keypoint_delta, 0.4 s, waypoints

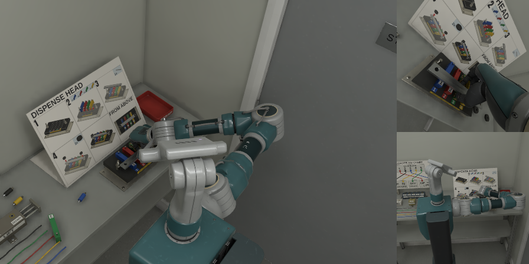R -57 1242 1054, 7 99 16, -81 -4 59, 10, tips 15 28 124, 15 61 125, 7 45 63, -10 43 56, -22 42 51. Base. Camera 1331, 9 73 68, 99 -12 0

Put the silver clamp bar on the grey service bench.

R509469525506497508523499498t502519494i503481493m500499500r500499500l500500500 B500500500
